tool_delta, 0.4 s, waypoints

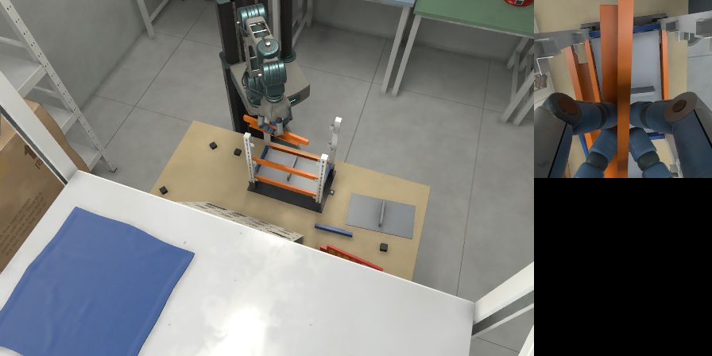R -19 1141 922, 0 100 0, 96 0 30, 13, tips 0 -16 157, 17 0 157, 0 16 157, -16 0 157. Base. Camera 1481, -4 85 53, 100 4 0

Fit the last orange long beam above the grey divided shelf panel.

R509582584499500493487t500513493i479500488m502479488r520500488
